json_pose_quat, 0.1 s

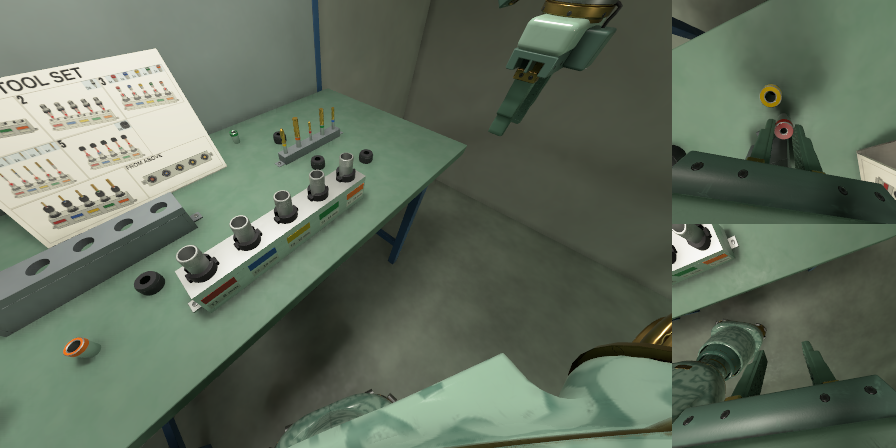R 433 -388 251, 0 0 -100, 36 -93 0, 49. L 514 538 43, 0 0 -100, 99 -14 0, 25. Base. Camera 194 -24 421, 59 -20 -78, -32 -95 0
{"right": {"position": [0.433, -0.388, 0.251], "rotation": [0.001, -0.983, -0.183, 0.002], "gripper": 0.049}, "left": {"position": [0.514, 0.538, 0.043], "rotation": [0.001, 0.755, 0.656, -0.001], "gripper": 0.025}, "base": [0.000, 0.000, 0.000]}

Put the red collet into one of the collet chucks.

{"left": {"position": [0.514, 0.538, 0.048], "rotation": [0.002, 0.755, 0.656, -0.001], "gripper": 0.015}}
